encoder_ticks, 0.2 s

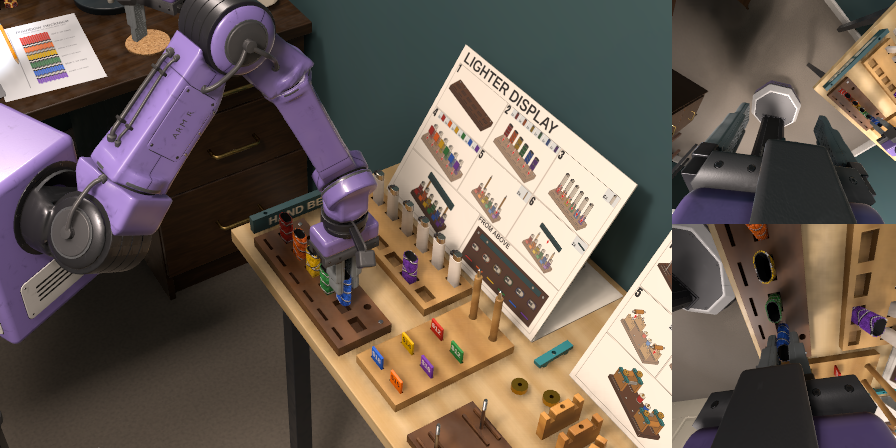R joints 142 10 -20 118 18 -26 -90, 402 -386 76, 0 0 -100, 90 -44 0, 17. L joints 151 -3 36 84 8 -84 66, 491 17 324, 0 0 -100, 4 -100 0, 94. Torso joints 741. Base. Camera -503 -968 1225, 60 40 -69, 55 -84 0
3660,2166,1824,3396,2257,1750,1024,17,3761,2017,2460,3005,2143,1094,2794,94,741,0,0,2048

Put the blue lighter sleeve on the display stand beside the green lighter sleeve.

3654,2170,1826,3404,2253,1766,1018,0,3762,2017,2460,3007,2143,1095,2794,94,741,0,0,2048
